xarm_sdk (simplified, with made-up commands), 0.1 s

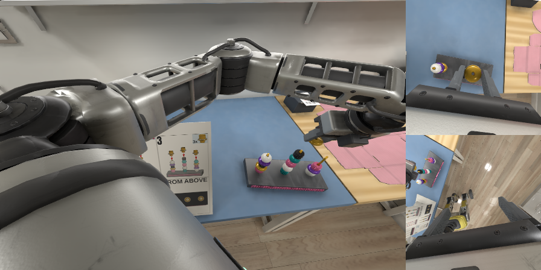R 346 -313 523, 0 0 -100, 0 -100 0, 110. L 514 11 208, 32 27 -91, 64 -77 0, 38. Base. Head 44 48. Camera 97 55 516, 48 47 -74, 70 -72 0
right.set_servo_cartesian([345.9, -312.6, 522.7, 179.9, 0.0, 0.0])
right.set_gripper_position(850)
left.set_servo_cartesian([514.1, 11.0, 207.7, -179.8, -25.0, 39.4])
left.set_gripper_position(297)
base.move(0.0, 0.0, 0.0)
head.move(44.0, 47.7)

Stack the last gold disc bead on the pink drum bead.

right.set_servo_cartesian([345.9, -312.4, 522.9, 180.0, 0.0, 0.0])
left.set_servo_cartesian([523.2, -37.2, 205.7, -180.3, -25.1, 39.7])
left.set_gripper_position(215)
base.move(-0.1, 0.0, 0.0)
